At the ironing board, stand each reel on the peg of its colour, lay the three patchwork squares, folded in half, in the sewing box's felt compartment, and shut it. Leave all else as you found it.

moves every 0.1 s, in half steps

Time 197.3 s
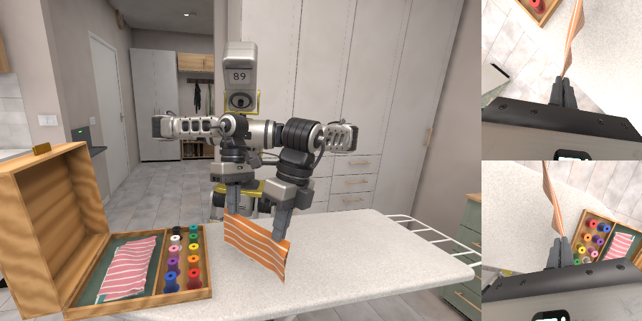C515 R493567376502598478427487433002e436521433 L517568350485599497573513567002e570523407

B500500427
B500500430
B500500434
B500500439
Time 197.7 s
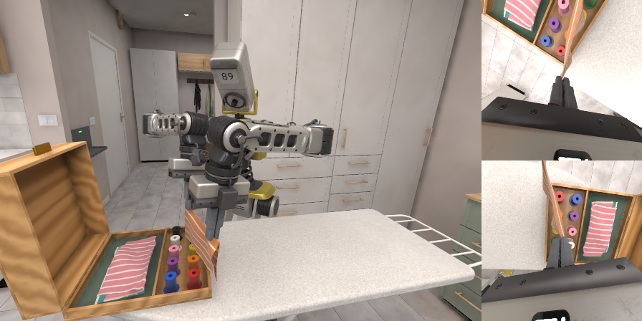C515 R469567380497598479415486449002e423521449 L487568350485599500585513551002e548523395

L502500499 B500500445
R502500499 B500500451
B500500457
L502500499 B500500464
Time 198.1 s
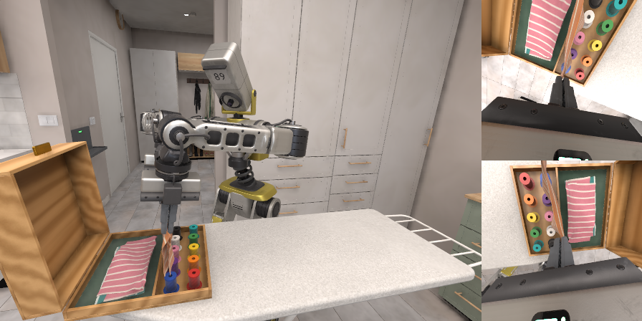C515 R449567387494598479408486463002e415521462 L462568355485599502592513537002e530523389

B500500471
L504498498 B500500478
R502500499 B500500486
R502500499500498500500 B500500494
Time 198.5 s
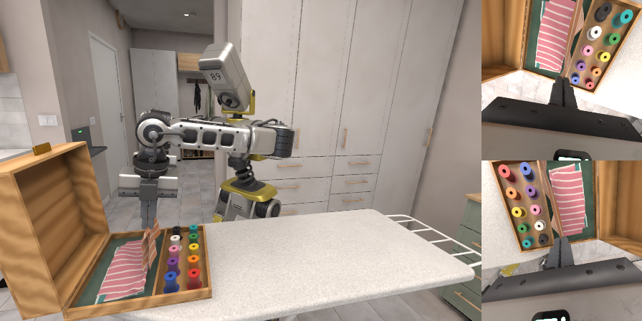C515 R439567392492598480405486471002e412521468 L449567359485599503595513529002e522523388

L502500499
hold
hold
hold
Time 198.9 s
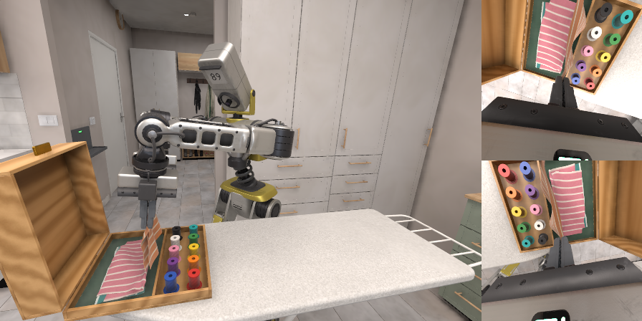C515 R439567392492598480405486471002e412521468 L449567359485599503595513529002e522523387

R500500500 L500500500
hold
hold
hold
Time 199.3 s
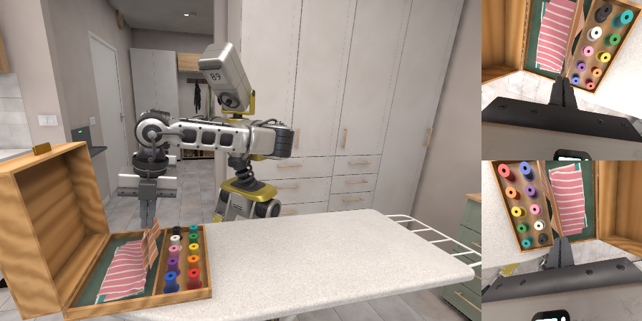C515 R439567392492598480405486471002e412521468 L449567359485599503595513529002e522523387

hold
hold
hold
hold
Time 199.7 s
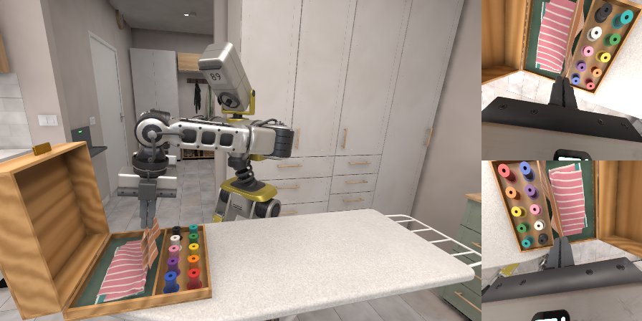C515 R439567392492598480405486471002e412521468 L449567359485599503595513529002e522523387

R497500499499500503500 L497500499499500503500
R482506494497502511500 L481506493497502511500
R469512488494506520500 L464512487494504520500
R463516485492506526500 L455516483492506526500
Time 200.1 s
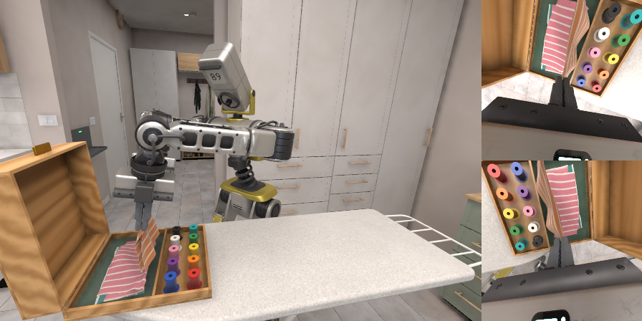C515 R435569391484596478406478473002e413521468 L445569358477597501594521527002e522524387

R462514488493506527500 L455514483492506529500
R462512488493506527500 L457512487492506529500
R464512487492506526500 L459512487492504526500
R468514489495504519500 L465514489495504519500
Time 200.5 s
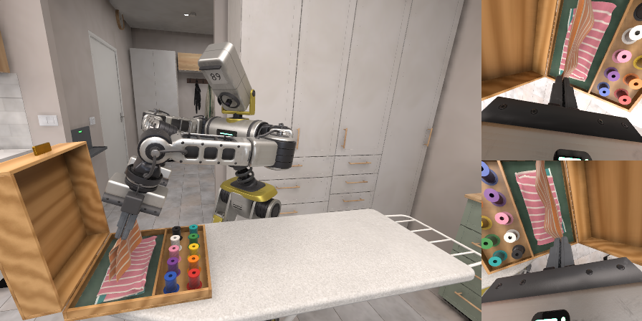C515 R427572388464589474412458479002e415521467 L436572354458591497589541521002e523529387

R470514493497502511500 L469514491498502513500
R474514495498500508500 L471514494498500508500
R474514495498500508500 L474512495498498508500
R475512494498500508500 L475512494496500509500
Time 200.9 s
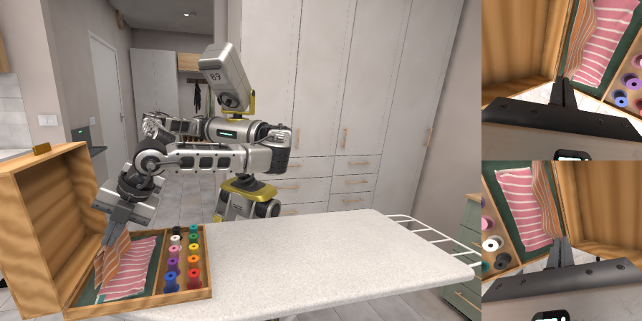C515 R422574387458586472415452480002e414522467 L430574353452588496585548520002e520532387

R475512494498500508500 L475512494498500508500
R476514496498500508500 L478514495498500508500
R479514496500500507500 L481514495498500508500
R487514498 L486514497
